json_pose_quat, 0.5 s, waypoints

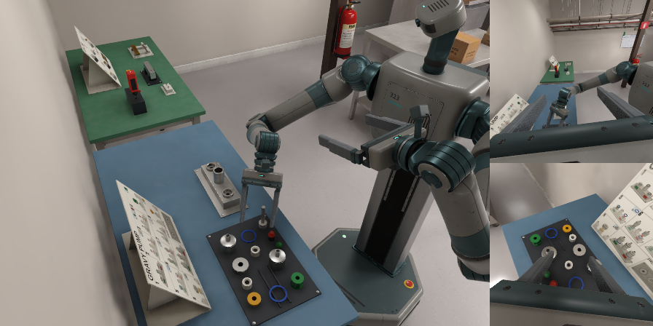R 651 -155 158, 49 36 -79, 59 -81 0, 88. L 547 38 577, -24 -92 -31, -97 22 9, 128. Base. Camera 1185 405 1076, -50 -57 -65, -75 66 -1
{"right": {"position": [0.651, -0.155, 0.158], "rotation": [0.100, -0.899, -0.296, -0.307], "gripper": 0.088}, "left": {"position": [0.547, 0.038, 0.577], "rotation": [0.481, 0.525, -0.616, 0.338], "gripper": 0.128}, "base": [0.000, 0.000, 0.000]}

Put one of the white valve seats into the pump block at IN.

{"right": {"position": [0.653, -0.156, 0.083], "rotation": [0.113, -0.886, -0.345, -0.290], "gripper": 0.050}, "left": {"position": [0.547, 0.037, 0.577]}}
